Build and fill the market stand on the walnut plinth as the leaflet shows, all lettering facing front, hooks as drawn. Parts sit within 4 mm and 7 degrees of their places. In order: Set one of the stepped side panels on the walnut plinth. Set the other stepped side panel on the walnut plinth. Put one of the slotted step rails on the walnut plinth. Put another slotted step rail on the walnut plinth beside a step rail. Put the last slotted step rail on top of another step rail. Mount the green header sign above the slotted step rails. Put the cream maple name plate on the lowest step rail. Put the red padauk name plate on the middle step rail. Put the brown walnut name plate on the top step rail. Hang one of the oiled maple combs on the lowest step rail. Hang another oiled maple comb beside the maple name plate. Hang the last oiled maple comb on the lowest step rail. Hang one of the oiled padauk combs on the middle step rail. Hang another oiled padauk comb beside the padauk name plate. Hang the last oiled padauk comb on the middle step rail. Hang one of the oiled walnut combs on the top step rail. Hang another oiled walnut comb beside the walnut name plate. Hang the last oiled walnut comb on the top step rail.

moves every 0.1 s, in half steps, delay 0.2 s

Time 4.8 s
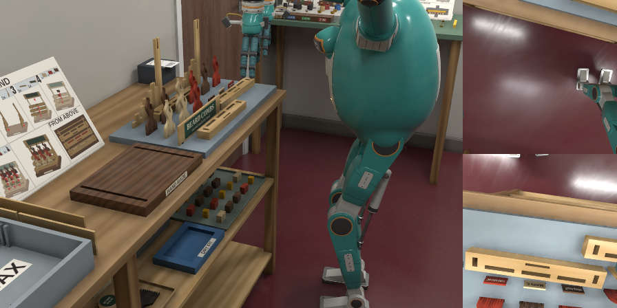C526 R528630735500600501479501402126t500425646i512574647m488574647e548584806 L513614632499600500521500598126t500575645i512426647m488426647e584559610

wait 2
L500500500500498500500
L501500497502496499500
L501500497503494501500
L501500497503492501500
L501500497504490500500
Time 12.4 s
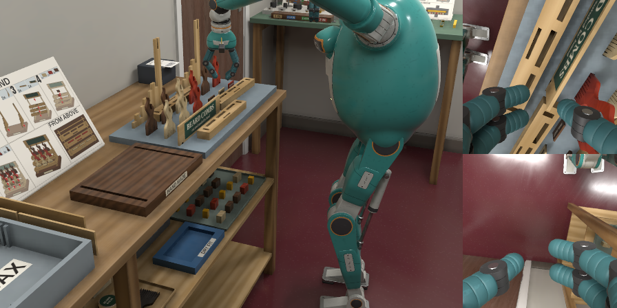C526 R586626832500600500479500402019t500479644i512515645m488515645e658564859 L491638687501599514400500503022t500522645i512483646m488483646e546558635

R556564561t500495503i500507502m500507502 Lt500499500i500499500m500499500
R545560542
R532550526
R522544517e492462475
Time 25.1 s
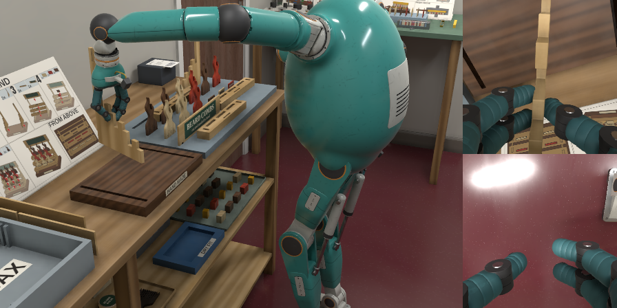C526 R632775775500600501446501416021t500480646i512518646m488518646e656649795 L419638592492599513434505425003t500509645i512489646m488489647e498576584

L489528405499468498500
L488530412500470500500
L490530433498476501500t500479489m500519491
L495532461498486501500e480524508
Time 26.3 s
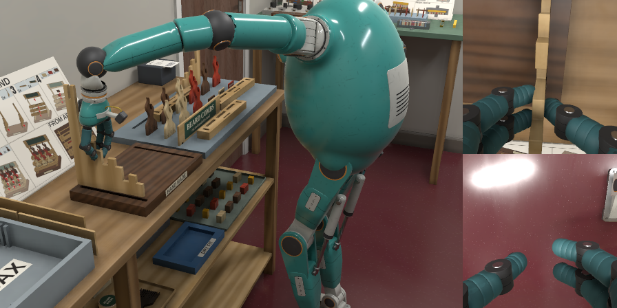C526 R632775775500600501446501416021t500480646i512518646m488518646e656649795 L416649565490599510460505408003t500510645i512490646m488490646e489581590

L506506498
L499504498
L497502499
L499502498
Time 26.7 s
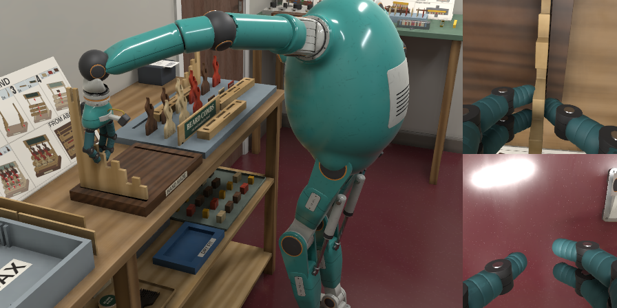C526 R632775775500600501446501416021t500480646i512518646m488518646e656649795 L417651564491599510460506408003t500510645i512489646m488490646e489581589

L499502498
L499502498
hold
L498502501501500502500
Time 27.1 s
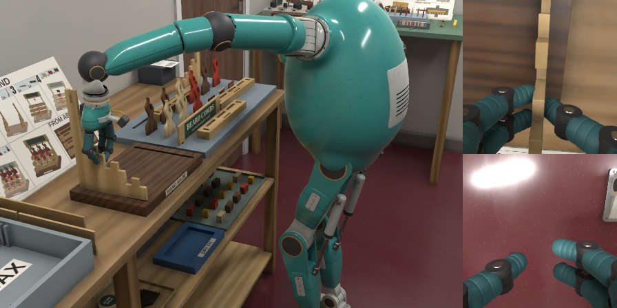C526 R632775775500600501446501416021t500480646i512518646m488518646e656649795 L417651564491599510460506408003t500510645i512490646m488490646e489582590

L499502503
L503502501502500504500
L503502501
hold
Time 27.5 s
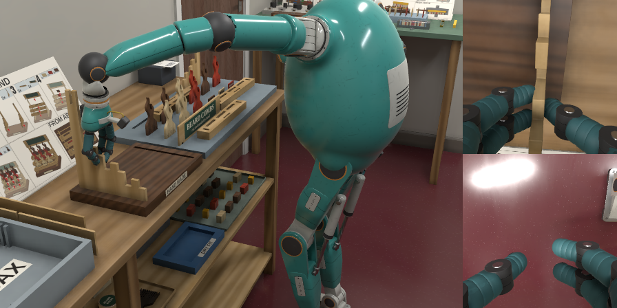C526 R632775775500600501446501416021t500480646i512518646m488518646e656649795 L417652564489599511460506408003t500510645i512489646m488490646e490581589

hold
L502506499
L502512499
L502514499501500502500
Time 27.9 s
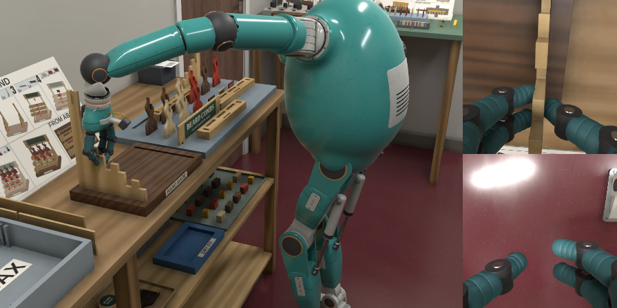C526 R632775775500600501446501416021t500480646i512518646m488518646e656649795 L417653564489599511460506408003t500510645i512489646m488490646e490581588

L502512499t500484492i500515493m500515493
L501508497t500494498i500505498m500505498
Lt500501500i500499500m500499500
Lt500502500i500498500m500498500
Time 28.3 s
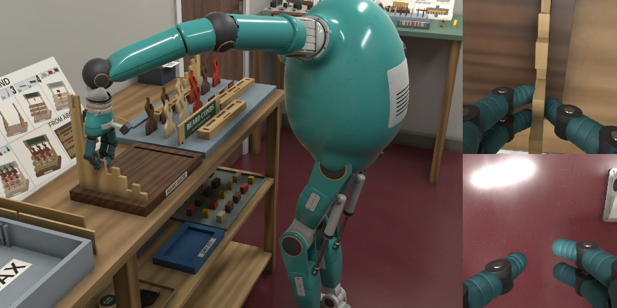C526 R632775775500600501446501416021t500480646i512518646m488518646e656649795 L417655564488599511460506408004t500510645i512489647m488489647e490581588

L500504500t500503500i500497500m500497500
Lt500504500i500496500m500496500
Lt500507500i500494500m500494500
Li500496500
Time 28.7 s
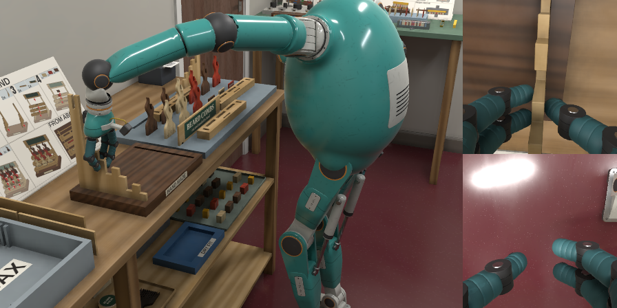C526 R632775775500600501446501416021t500480646i512518646m488518646e656649795 L417655564488599511460506408011t500514646i512486647m488486647e490582588

Lm500497500
Lm500499500
L500496500
L500480500
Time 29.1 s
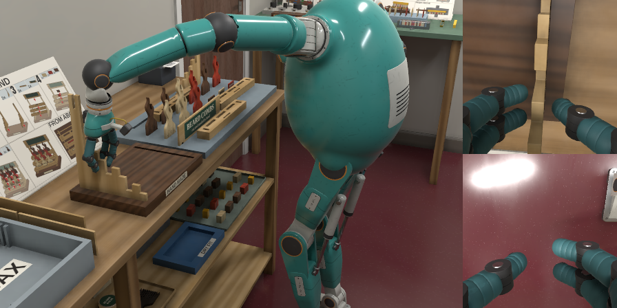C526 R632775775500600501446501416021t500480646i512518646m488518646e656649795 L417655564488599511460506408021t500519646i512482647m488481647e490582588

L500462500
L500446500
L501430502
L502414504
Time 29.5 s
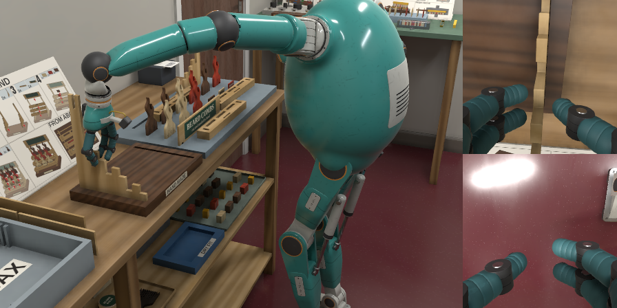C526 R632775775500600501446501416021t500480646i512518646m488518646e656649795 L417648564488599511460506408021t500519646i512482647m488481647e492580587

L502404510500502500500
L509412533500508500500
L520428559500514500500
L527458582500518500500
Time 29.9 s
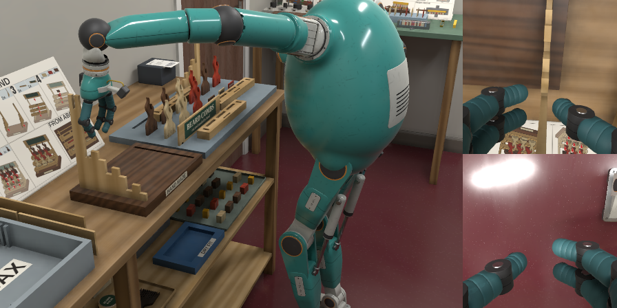C526 R632775775500600501446501416021t500480646i512518646m488518646e656649795 L418628568488599512458506409021t500519646i512482647m488481647e496576586

L531486595500522500500
L533502601500524500500
L534508603500524500500
L534510603502524499500
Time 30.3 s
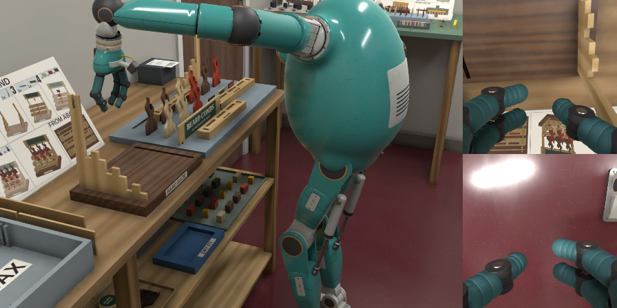C526 R632775775500600501446501416021t500480646i512518646m488518646e656649795 L425623587489599512444504417021t500519646i512482647m488481647e505576579

L534510603502524499500
L532510604502524499500
L531508602502524499500
L533508601502524499500
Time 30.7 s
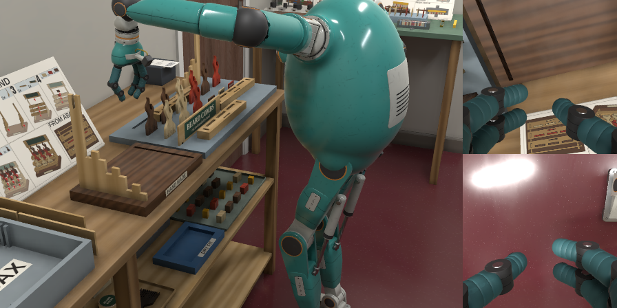C526 R632775775500600501446501416021t500480646i512518646m488518646e656649795 L432625610491599514430503428021t500519646i512482647m488481647e508576578

L533508601500524500500
L534508603500524500500
L534508603501524502500
L533508601501524502500
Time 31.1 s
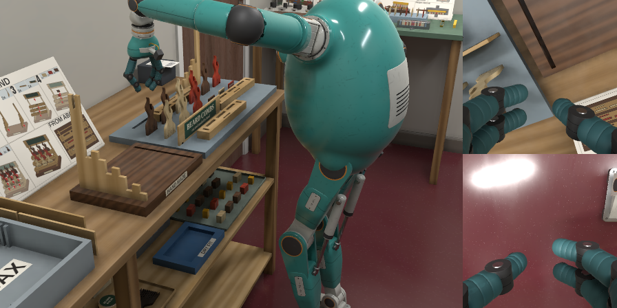C526 R632775775500600501446501416021t500480646i512518646m488518646e656649795 L440627632493599515418503442021t500519646i512482647m488481647e504575580

L533508601502524499500
L533508601502524499500e457486537
L531508602500522500500e456482544
L533506601501522502500e455480549
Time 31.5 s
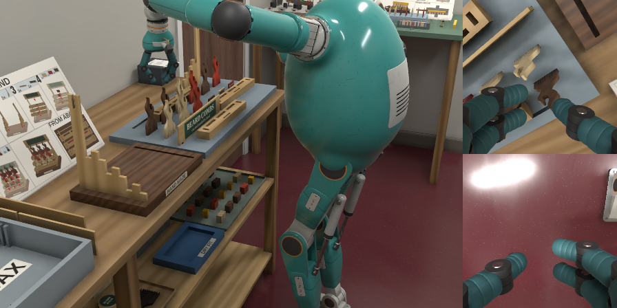C526 R632775775500600501446501416021t500480646i512518646m488518646e656649795 L447629655495599516409502458021t500519646i512482647m488481647e496573586

L533512601500524500500e452482557
L533506601501524502500e453480560
L533508601500524500500
L533510601500524500500
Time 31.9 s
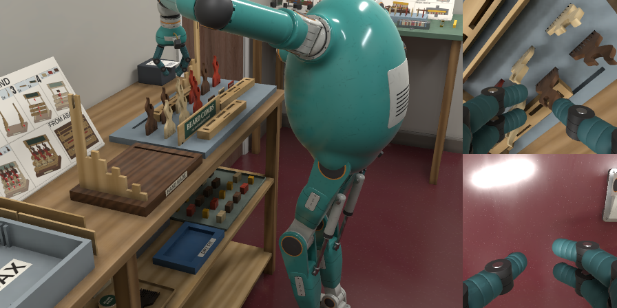C526 R632775775500600501446501416021t500480646i512518646m488518646e656649795 L455630677497599516403501475021t500519646i512482647m488481647e485568599

L531506602501524502500
L529508603501524502500
L526510604500522500500e465488594
L518512605500522500500e471492597
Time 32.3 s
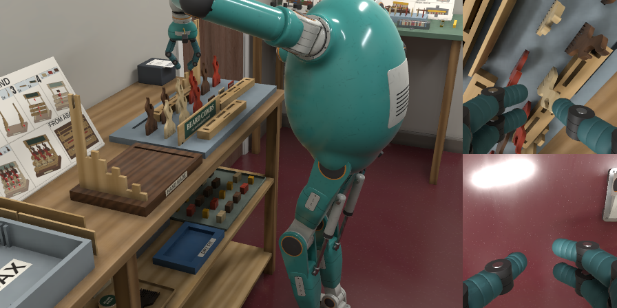C526 R632775775500600501446501416021t500480646i512518646m488518646e656649795 L462632699499599516400500493021t500519646i512482647m488481647e476566617

L510512604501522502500e475500601
L502516605501522502500e480508603
L496516606501522502500e485514606
L492516607501522502500e493518604
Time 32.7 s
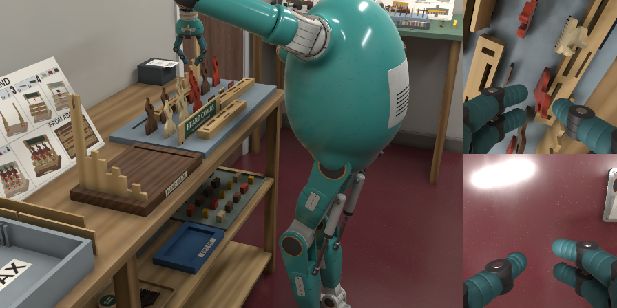C526 R632776775501600501446501416021t500480646i512518646m488518646e656649795 L465635723501599515400500510021t500519646i512482647m488481647e470566641

L492520605500520500500
L490516606501520502500
L491516603501520502500
L491516599501520502500
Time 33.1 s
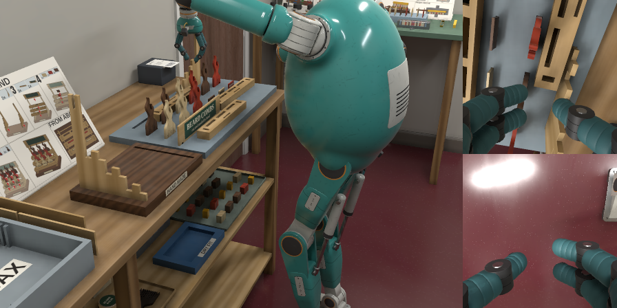C526 R632775775500600501446501416021t500480646i512518646m488518646e656649795 L463639746503599514403500525021t500519646i512482647m488481647e470571665

L492516592501518502500
L494512570501512502500
L494506544501508502500
L496502521
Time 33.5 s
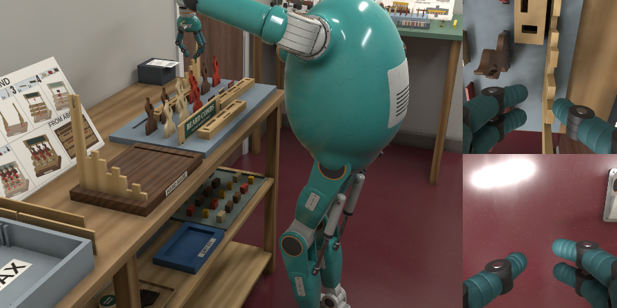C526 R632776775500600501446501416021t500480646i512518646m488518646e656649795 L462642765505599513407500538021t500519646i512482647m488481647e476579685

hold
hold
L496514500
L493532503
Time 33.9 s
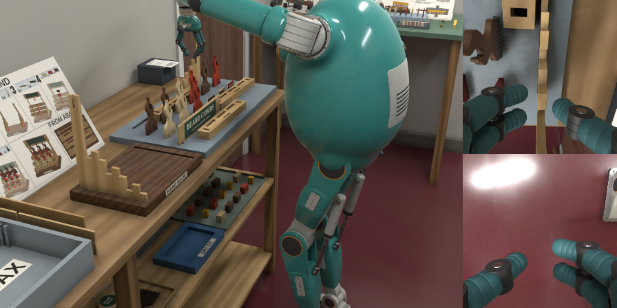C526 R632775775500600501446501416021t500480646i512518646m488518646e656649795 L461642768505599514408499539021t500519646i512482647m488481647e477580688

L494548502
L498552501
L500546500
L500534500
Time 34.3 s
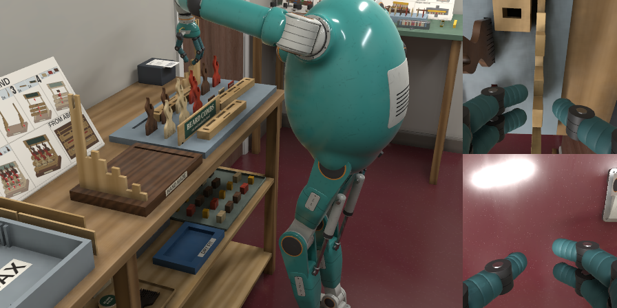C526 R632776775500600501446501416021t500480646i512518646m488518646e656649795 L460651769505599513408499539021t500519646i512482647m488481647e477585689

L500520500
hold
hold
Lt500496500i500505500m500505500
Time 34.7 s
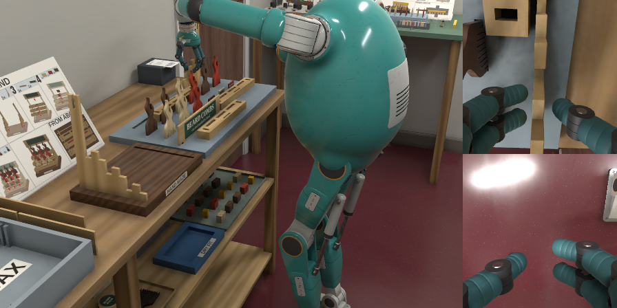C526 R632775775500600501446501416021t500480646i512518646m488518646e656649795 L460656769505599514408499539021t500519646i512482647m488481647e476587689

Lt500495500
Lt500495500i500505500m500505500
Lt500495500i500506500m500506500
Lt500495500i500506500m500506500
Lt500495500i500506500m500506500
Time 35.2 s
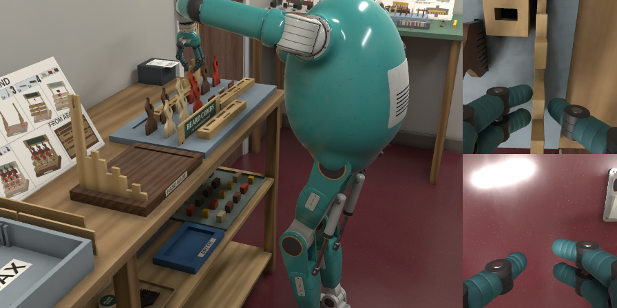C526 R632775775500600501446501416021t500480646i512518646m488518646e656649795 L460656769505599514408499539011t500514646i512487647m488486647e476587689

Lt500499499i500502499m500501499
Lt500490495i500508496m500507496
Lt500482490i500514493m500513493
Lt500477487i500518491m500518492
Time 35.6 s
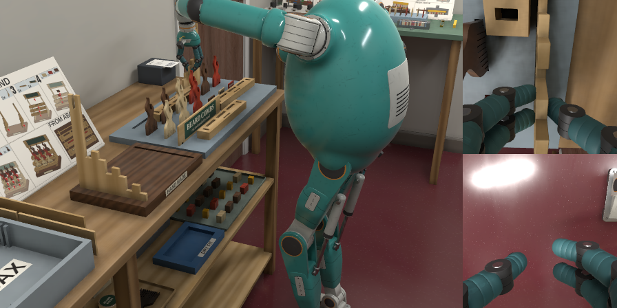C526 R632776775500600501446501416021t500480646i512518646m488518646e656649795 L460656769505599514408499539006t500512646i512490647m488490647e476587689

L500496500m500517492
L500484500
L500468500t500478489
L500450500
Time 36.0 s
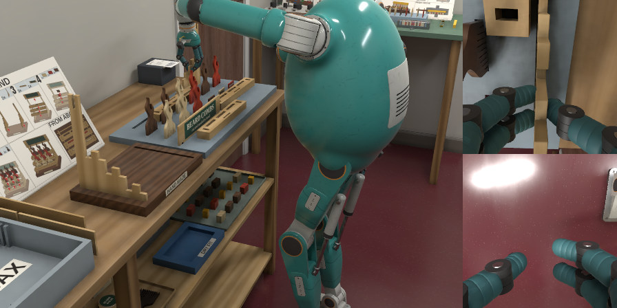C526 R632775775500600501446501416021t500480646i512518646m488518646e656649795 L460655769505599513408499539003t500511645i512491646m488491646e476587689

L498434496
L497418486500496500500
L498408475500492500500
L495408457500486500500
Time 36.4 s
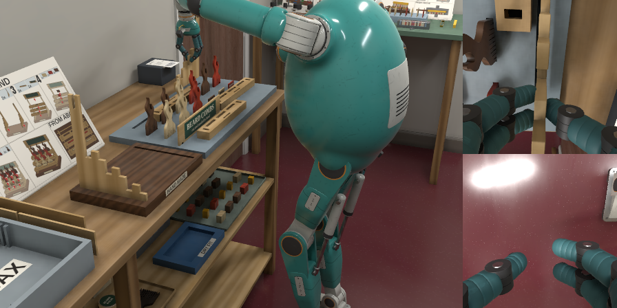C526 R632775775500600501446501416021t500480646i512518646m488518646e656649795 L460641767504599514408499538003t500511645i512490646m488491646e477579687

L492418438499482498500
L489432422499476498500
L489446410499472498500e486452408
L488460403499470498500e489460401
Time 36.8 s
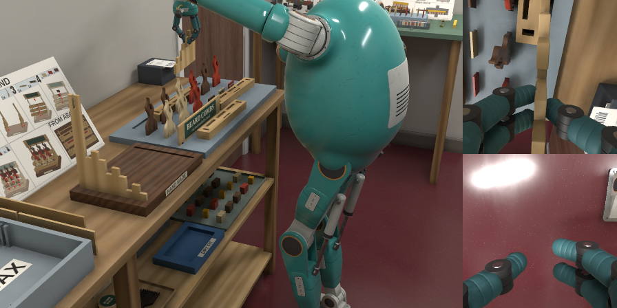C526 R632776775500600501446501416021t500480646i512518646m488518646e656649795 L459623755503599514403499525003t500511645i512490646m488491646e474568673

L487472399501470497500e493472399
L486478398499468498500
L486478398499468498500
L488482397498468496500
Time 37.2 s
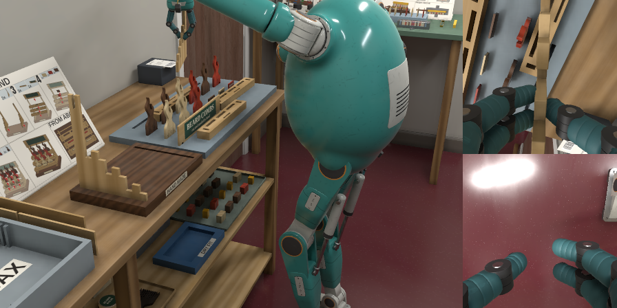C526 R632775775500600501446501416021t500480646i512518646m488518646e656649795 L456616733500599516400500502003t500511645i512490646m488491646e472561651

L488480397499468498500
L485480396499468498500
L486482398499468498500
L486482398499468498500
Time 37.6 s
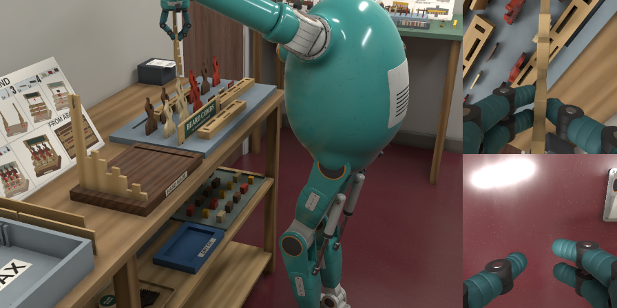C526 R632776775500600501446501416021t500480646i512518646m488518646e656649795 L452612710497599515403501477003t500511645i512490646m488491646e475559630

L486480398499468498500
L486482398499468498500
L487488395499468498500
L487498395499468498500
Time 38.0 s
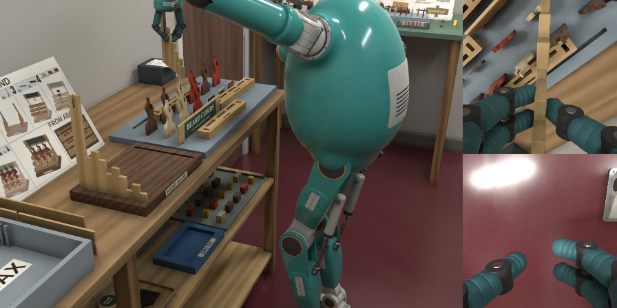C526 R632775775500600501446501416021t500480646i512518646m488518646e656649795 L449608687495599515411502454003t500511645i512490646m488491646e481561611

L488508397499468498500
L488522399499468498500
L489532401499468498500
L492546406499470498500
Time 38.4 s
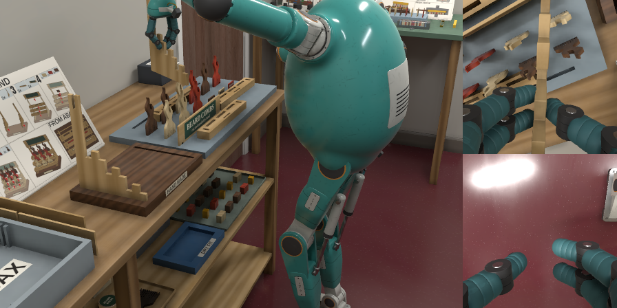C526 R632775775500600501446501416021t500480646i512518646m488518646e656649795 L446610664493599514425504434003t500511645i512490646m488491646e490567595

L494556412497472499500
L495564420497476499500
L495570424499478498500
L496576428499478498500e536526468
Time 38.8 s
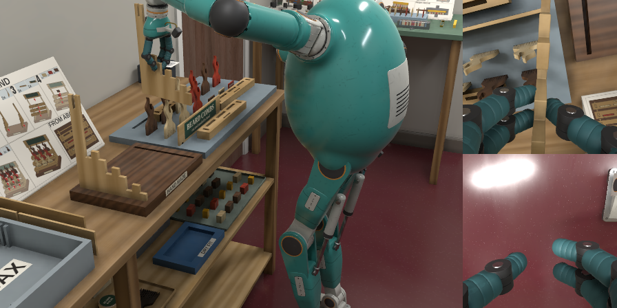C526 R632775775500600501446501416021t500480646i512518646m488518646e656649795 L444622645491599511441504419003t500511645i512490646m488491646e499573584

L495578431500478500500
L496574437500480500500
L498568442499482498500
L498554464500488500500
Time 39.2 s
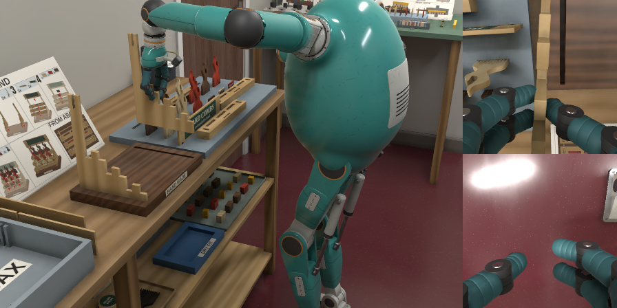C526 R632775775500600501446501416021t500480646i512518646m488518646e656649795 L443639629491599510455505411003t500511645i512490646m488491646e507578577

L500540485
L500520496
L500504500
hold
